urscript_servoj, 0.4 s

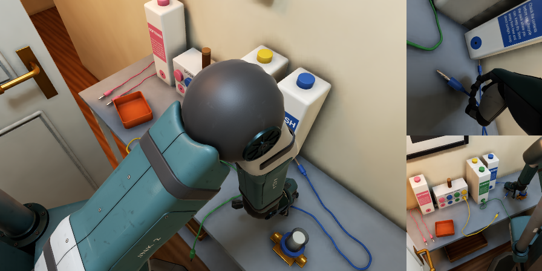R joints -16 43 127 -34 -39, 542 124 29, 32 -31 -90, 70 72 0, 0, tips 19 36 106, 23 51 108, 6 45 63. Torso joints 705. Base. Camera 234 -94 760, 16 58 -80, 96 -27 -1
servoj([-0.2706, 0.7438, 2.2094, -0.5859, -0.6813])
rq_move(255)
set_thumb([0.019, 0.036, 0.106])
set_index([0.023, 0.051, 0.108])
set_middle([0.006, 0.045, 0.063])
set_torso([0.705])
set_base([0.000, 0.000, 0.0000])

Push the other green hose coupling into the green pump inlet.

servoj([-0.2565, 0.8389, 2.1810, -0.6856, -0.7639])
set_thumb([0.018, 0.039, 0.104])
set_index([0.020, 0.048, 0.105])
set_middle([0.006, 0.044, 0.064])
set_base([0.000, 0.000, -0.0001])
